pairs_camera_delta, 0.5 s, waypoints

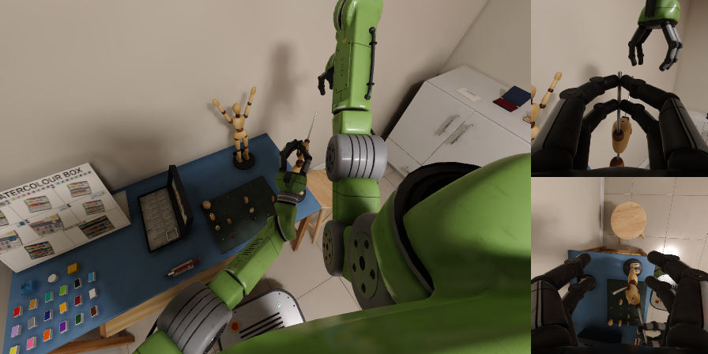R 226 -254 682, 14 35 93, 54 76 -37, 69, tips 18 -43 146, 18 43 147, -18 43 147, -18 -43 146. L 100 -95 664, 22 -95 21, 96 16 -23, 0, tips 19 7 146, 18 -7 146, -18 -7 147, -18 7 146. Base. Head -23 56. Camera 1628, 0 -56 -83

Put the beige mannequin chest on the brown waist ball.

R: position x=+0 y=+0 z=+0 grip=+1 thumb thumb_x=+0 thumb_y=+0 thumb_z=+0 index index_x=+0 index_y=+0 index_z=+0 middle middle_x=+0 middle_y=+0 middle_z=+0 ring ring_x=+0 ring_y=+0 ring_z=+0 | L: position x=+0 y=+7 z=+11 rotation rx=+0.0 ry=+0.1 rz=+0.0 thumb thumb_x=+0 thumb_y=-21 thumb_z=-12 index index_x=+1 index_y=+30 index_z=-19 middle middle_x=+1 middle_y=+32 middle_z=-19 ring ring_x=+0 ring_y=-30 ring_z=-18 | base forward=+0 left=+0 turn_left=+0.0
